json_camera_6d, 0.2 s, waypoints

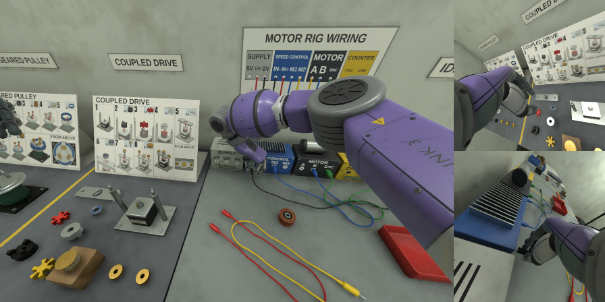R 95 69 565, 0 77 64, 94 21 -26, 6, tips 13 35 125, 25 55 126, 6 56 125, -10 42 56. L -368 -27 246, 0 80 59, 43 53 -73, 23, tips 15 -28 125, 24 -66 125, 6 -66 125, -10 -41 66. Base. Camera 442, 0 -80 -59
{"right": {"position": [0.095, 0.069, 0.565], "rotation": [0.330, -0.601, 0.728, 0.944, 0.207, -0.257], "gripper": 0.006, "thumb": [0.013, 0.035, 0.125], "index": [0.025, 0.055, 0.126], "middle": [0.006, 0.056, 0.125], "ring": [-0.010, 0.042, 0.056]}, "left": {"position": [-0.368, -0.027, 0.246], "rotation": [0.901, -0.260, 0.347, 0.434, 0.534, -0.726], "gripper": 0.023, "thumb": [0.015, -0.028, 0.125], "index": [0.024, -0.066, 0.125], "middle": [0.006, -0.066, 0.125], "ring": [-0.010, -0.041, 0.066]}, "base": [0.000, 0.000, 0.000]}

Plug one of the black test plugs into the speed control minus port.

{"right": {"position": [0.095, 0.067, 0.566], "rotation": [0.317, -0.610, 0.726, 0.948, 0.202, -0.244], "gripper": 0.000, "thumb": [0.017, 0.050, 0.120], "index": [0.022, 0.046, 0.123], "middle": [0.006, 0.051, 0.123], "ring": [-0.010, 0.042, 0.056]}, "left": {"position": [-0.368, -0.026, 0.246], "rotation": [0.901, -0.260, 0.348, 0.434, 0.534, -0.726], "gripper": 0.024, "thumb": [0.015, -0.027, 0.125], "index": [0.024, -0.066, 0.126], "middle": [0.006, -0.066, 0.125], "ring": [-0.010, -0.041, 0.066]}, "base": [0.000, 0.000, 0.000]}
